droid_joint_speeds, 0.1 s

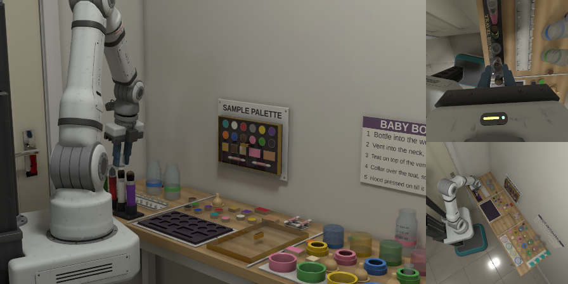R joints -51 13 126 18 35 -70, 299 353 162, -6 20 -98, 96 29 0, 25. Torso joints 527. Base. Camera -371 -1378 613, 48 85 -21, 87 -50 0

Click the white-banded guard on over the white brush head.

[0.01, 0.15, 0.07, 0.12, -0.21, -0.15, 0.83, 0.000, 0.000, 0.000, 0.00]
